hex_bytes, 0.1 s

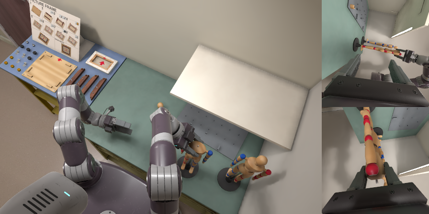R 152 908 259, 66 68 -30, 42 -1 91, 48. L -160 1103 415, 96 4 -28, 4 -100 -1, 81. Base. Camera 1284, 0 90 44, 100 0 0

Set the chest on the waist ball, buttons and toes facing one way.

8018078037FB80480496F800800800800800800223800800800
